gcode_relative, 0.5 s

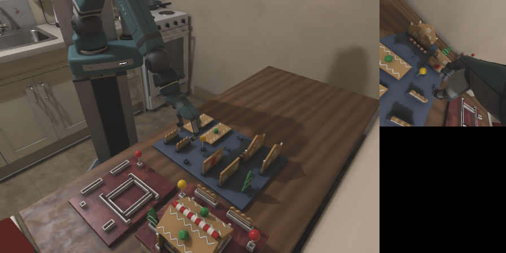R 613 231 971, 0 -3 -100, 92 39 -1, 35, tips 15 22 124, 24 72 125, 6 72 125. Base. Camera 1179 22 1456, -74 29 -61, 36 93 0

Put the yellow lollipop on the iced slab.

G91 G1 X-0.2 Y49.2 Z0.3 A0.8 B0.1 C2.9 S35.5
